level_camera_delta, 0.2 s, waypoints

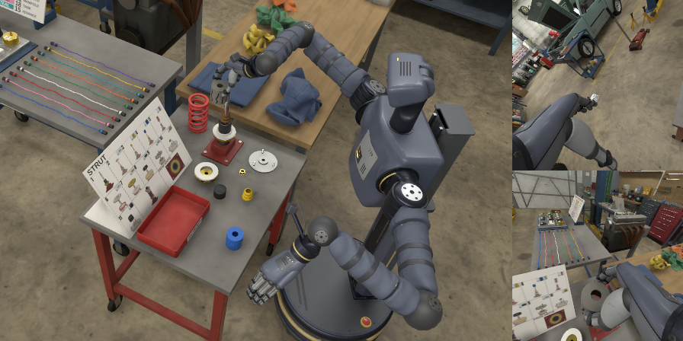R 8 1127 1326, -44 88 -18, -38 0 93, 52, tips 15 13 124, 24 80 125, 6 80 125, -10 43 56, -22 42 50. L 172 1167 625, 0 100 0, 87 0 50, 96, tips 15 12 123, 21 -106 124, 4 -106 125, -13 -107 122, -28 -104 102. Base. Camera 1512, 9 76 65, 99 -11 0

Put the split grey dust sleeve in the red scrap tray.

R483528458500491500485t501513499i500495499m500494499r500500500l501499501 L500500500 B500500500
